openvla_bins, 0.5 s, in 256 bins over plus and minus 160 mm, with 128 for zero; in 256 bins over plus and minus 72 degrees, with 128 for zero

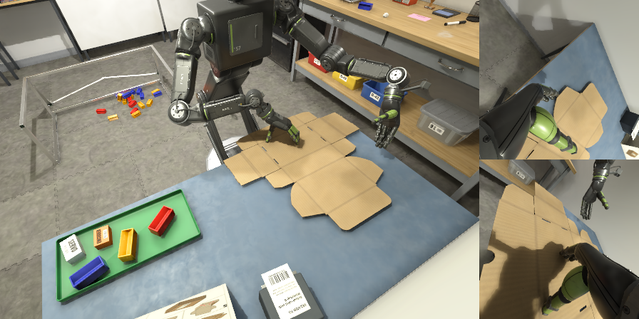R 180 -83 1067, 10 81 58, 99 -2 -15, 96, tips 13 -14 122, 21 106 124, 4 106 125, -13 107 122, -28 104 102. L 517 -94 925, -71 68 -21, -55 -71 -45, 96, tips 15 12 123, 21 -106 124, 4 -106 126, -13 -107 121, -28 -105 102. Base. Camera 760, -4 -67 -74

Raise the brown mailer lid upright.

127 126 127 114 134 123 255 129 129 128 128 128 128 128 128 128 128 128 128 128 128 128 114 152 133 127 121 130 255 128 128 128 128 128 128 128 128 128 128 128 128 128 128 128 128 128 128
